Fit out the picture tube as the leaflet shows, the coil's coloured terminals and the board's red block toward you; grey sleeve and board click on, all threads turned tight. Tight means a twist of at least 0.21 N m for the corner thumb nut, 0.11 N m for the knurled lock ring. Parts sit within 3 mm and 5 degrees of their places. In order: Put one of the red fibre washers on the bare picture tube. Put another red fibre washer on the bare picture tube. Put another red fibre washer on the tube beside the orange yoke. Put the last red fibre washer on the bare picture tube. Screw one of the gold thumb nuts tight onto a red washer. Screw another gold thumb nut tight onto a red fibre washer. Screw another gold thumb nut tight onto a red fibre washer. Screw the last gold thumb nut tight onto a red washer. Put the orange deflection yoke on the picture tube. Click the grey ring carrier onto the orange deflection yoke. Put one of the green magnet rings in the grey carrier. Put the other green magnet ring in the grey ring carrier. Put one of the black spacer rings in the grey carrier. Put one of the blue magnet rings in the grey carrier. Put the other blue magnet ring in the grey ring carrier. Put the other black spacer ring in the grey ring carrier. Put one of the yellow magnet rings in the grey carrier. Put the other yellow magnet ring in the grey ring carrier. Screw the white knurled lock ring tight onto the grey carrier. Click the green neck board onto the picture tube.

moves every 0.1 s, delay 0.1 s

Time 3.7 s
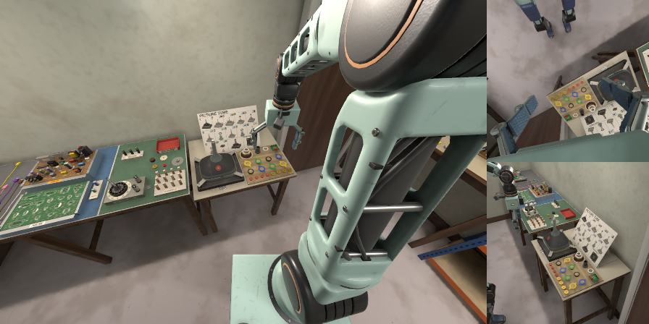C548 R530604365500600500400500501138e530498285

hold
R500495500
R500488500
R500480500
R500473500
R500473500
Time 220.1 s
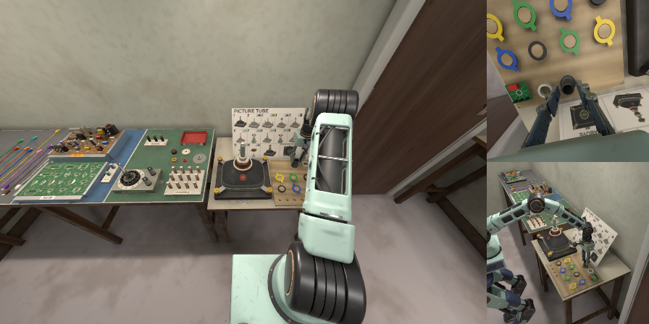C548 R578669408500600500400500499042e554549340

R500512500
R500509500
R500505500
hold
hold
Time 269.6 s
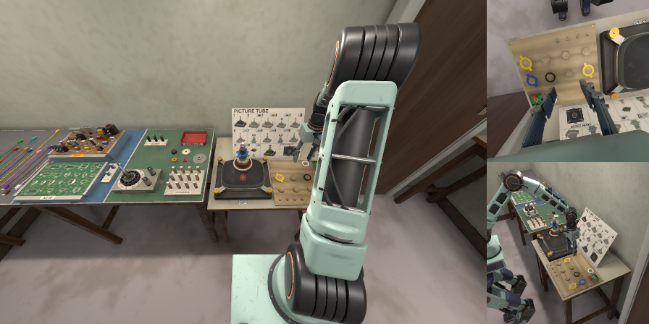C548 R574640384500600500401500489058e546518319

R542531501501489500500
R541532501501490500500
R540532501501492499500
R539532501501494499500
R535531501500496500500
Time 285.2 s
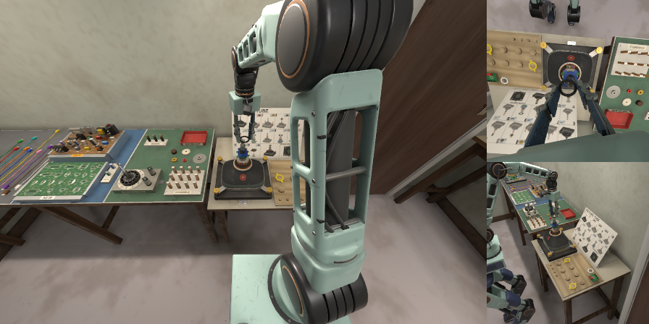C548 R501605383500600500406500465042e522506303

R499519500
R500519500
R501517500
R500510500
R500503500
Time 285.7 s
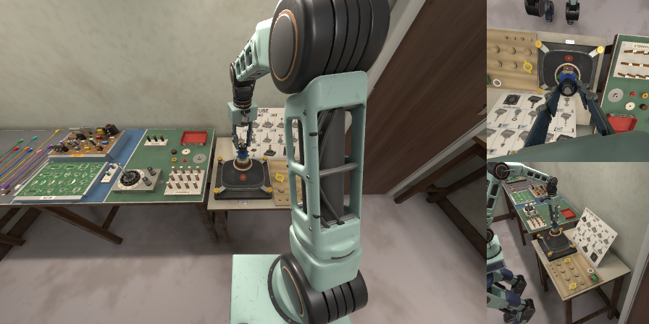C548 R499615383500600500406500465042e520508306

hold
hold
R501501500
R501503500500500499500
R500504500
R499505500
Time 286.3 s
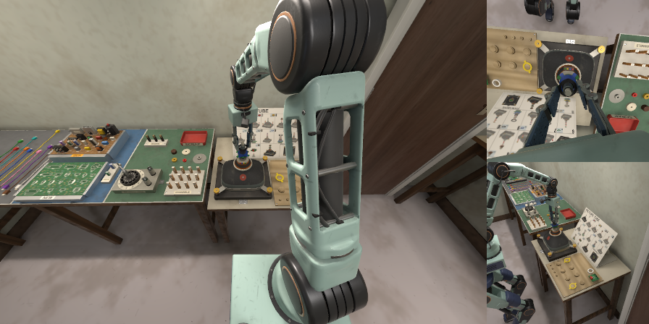C548 R500616383500600500406500465042e520509306

R500506500
R500508500
R500510500
R500511500
R500508500
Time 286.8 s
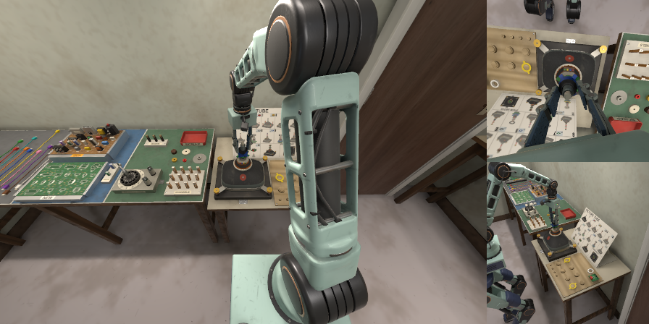C548 R499620383500600500406500465042e520510308

R500504500
hold
hold
R500500500
hold
R500500500500500500510
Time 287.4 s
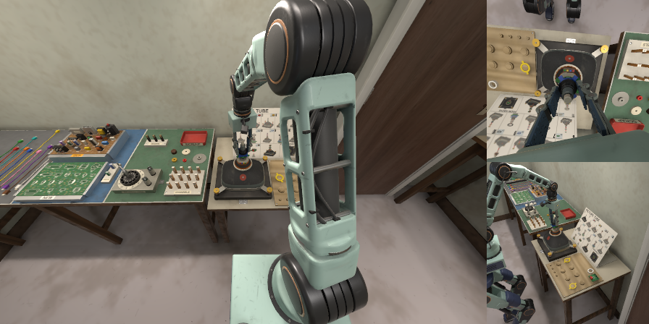C548 R499622383500600500406500465042e519510308

hold
hold
hold
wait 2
R500492500
R500482500500500500505
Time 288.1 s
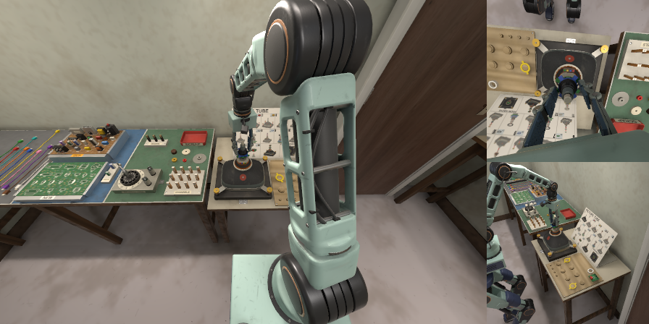C548 R499622383500600500406500465052e519510308

R500470500
R501463500
R505464500
R511472501
R523485501
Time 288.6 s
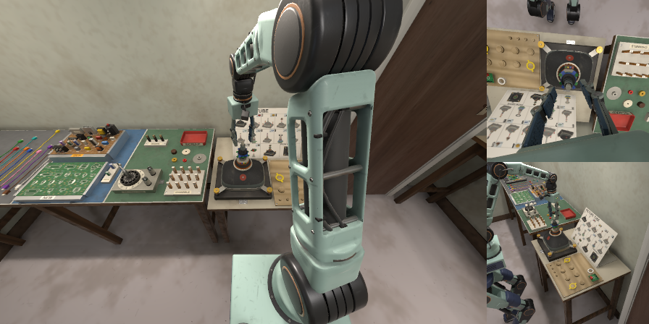C548 R500607383500600501406500465057e521506303

R534498501
R541512501
R542522502
R541529501
R540533501e507506511
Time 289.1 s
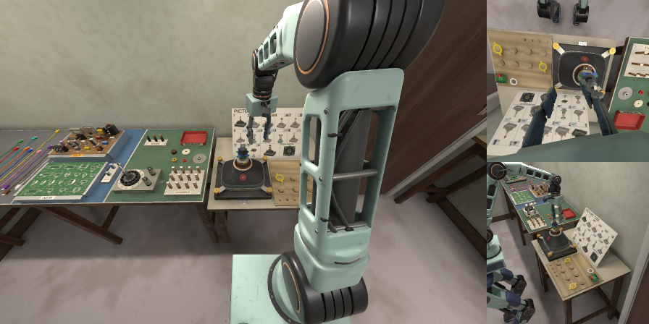C548 R518608384500600500406500465057e527505302

R535535501
R532538501
R530540501
R528542500
R524543500
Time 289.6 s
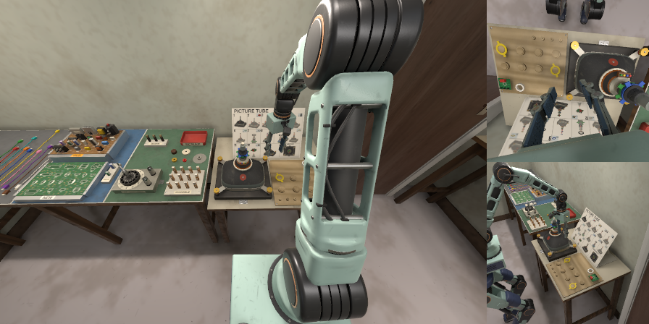C548 R538628384500600500406500465057e532510310

R521545500
R518547501
R514548501500499500500
R510546501
R507544500501500500500
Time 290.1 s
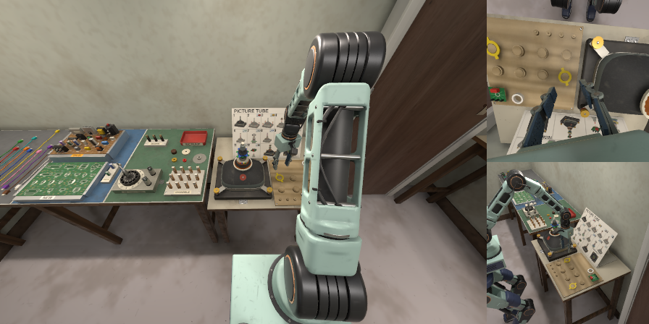C548 R549653384500600499407500464057e538521323

R504536499
R502524499
R501511500
R500503501
hold
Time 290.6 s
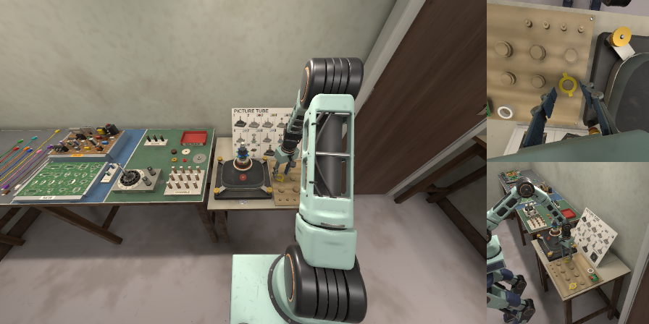C548 R551670384500600500407500464057e541530331

hold
R500505499
R500509499
R500511499
R500509501
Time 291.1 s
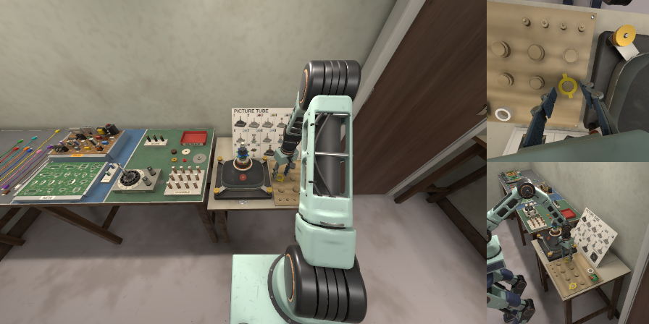C548 R551673384500600500407500465057e541532332

R500507501
R499506500
hold
R500501500
R500500500500500500485
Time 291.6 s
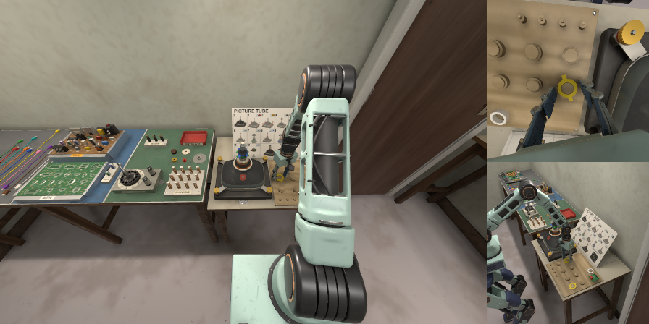C548 R551676384500600500406500465057e541534334

hold
hold
hold
hold
hold
R500494500
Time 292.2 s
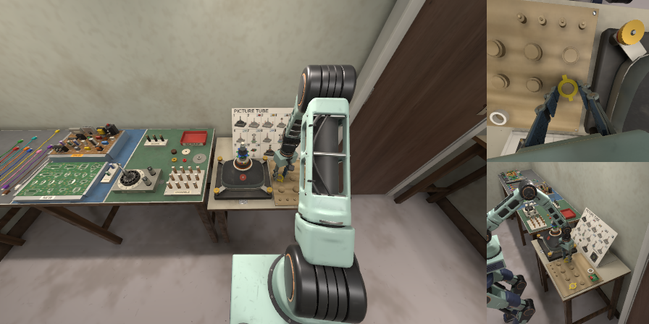C548 R551676384500600500406500465045e541534334

R500487500
R500479500500502500500
R499471500500504500500
R497460500500509500500
R495453499499516500500
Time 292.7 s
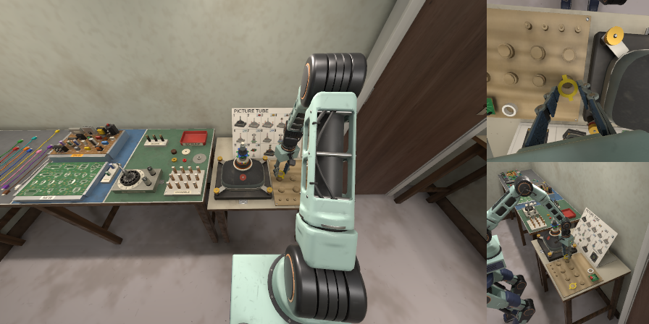C548 R550665384500600501405500469045e540528330

R491450499499524500500
R488451500499529500500
R484452500499530500500
R481452500500531500500
R476454500500531500500
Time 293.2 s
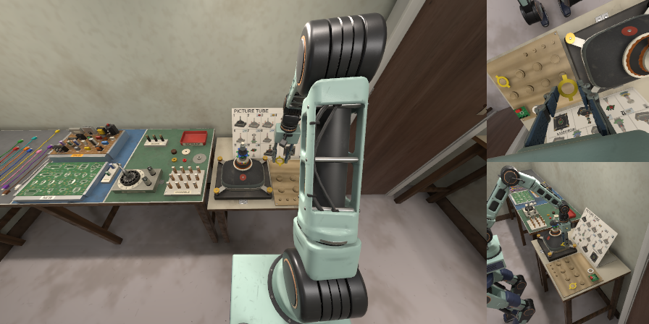C548 R544637384500600500402500518045e531515317

R474457499499531500500
R470460499499531500500
R467462500500531500500
R463465499500531500500
R460468499499531500500
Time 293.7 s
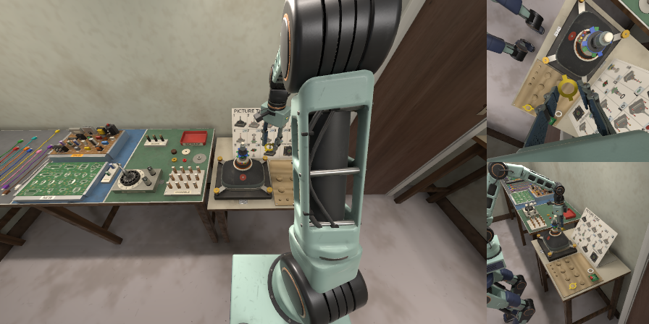C548 R528614384500600501428500570045e522507305

R456473499499530500500
R455480499500527500500e480500493
R457489499500522500500
R463498499500515500500
R476509500500508501500
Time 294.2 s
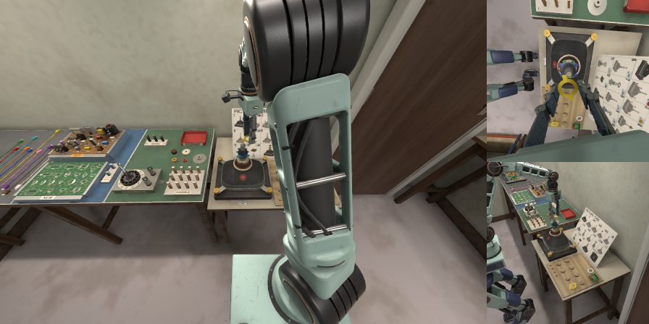C548 R504604383501600500469500595045e512507300

R489516500500503501500
R496519500
R499519500
R500518500
R501517500
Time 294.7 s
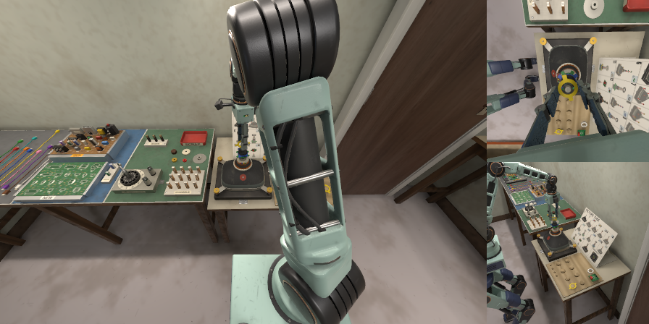C548 R499612383500600500474500597045e509509302

R500510500
hold
hold
hold
R501501500
R501503500
